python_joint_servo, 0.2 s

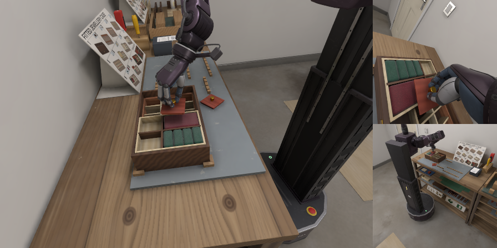R joints 92 19 -126 96 37 -42 86, 541 5 1005, 6 -3 -100, 91 42 4, 9, tips 13 28 104, 20 50 106, 6 50 105, -8 35 48, -18 34 44. Torso joints 828. Base. Camera 600 443 1319, -15 -72 -68, -96 27 -7
arm.servo_j([1.600, 0.335, -2.194, 1.667, 0.649, -0.733, 1.497])
arm.gripper.move(0.009)
arm.move_thumb(0.013, 0.028, 0.104)
arm.move_index(0.020, 0.050, 0.106)
arm.move_middle(0.006, 0.050, 0.105)
arm.move_ring(-0.008, 0.035, 0.048)
arm.move_little(-0.018, 0.034, 0.044)
torso.move(0.828)
base.move(0.000, 0.000, 0.000)

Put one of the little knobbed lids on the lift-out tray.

arm.servo_j([1.581, 0.265, -2.216, 1.373, 0.839, -0.474, 1.175])
arm.gripper.move(0.000)
arm.move_thumb(0.014, 0.038, 0.101)
arm.move_index(0.019, 0.044, 0.104)
arm.move_middle(0.005, 0.045, 0.103)
arm.move_ring(-0.009, 0.035, 0.047)
arm.move_little(-0.018, 0.035, 0.043)
